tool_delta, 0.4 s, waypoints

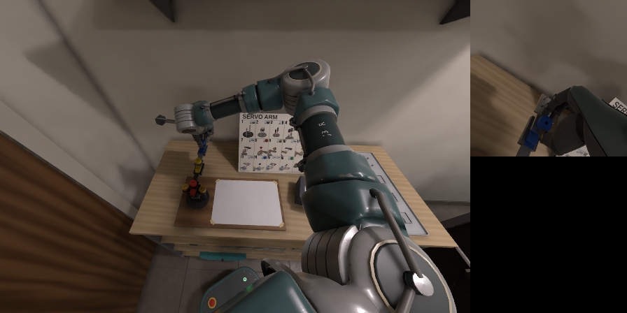R -144 480 486, 0 100 0, 12 0 99, 18, tips 15 31 123, 23 65 125, 6 63 124, -9 40 62, -21 39 57. Base. Head -29 50. Camera 688, 0 77 64, 100 0 0

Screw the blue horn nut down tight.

R502501499500500553484t503529488i497483494m500487494r500500496l500501497 B500500500 E500500
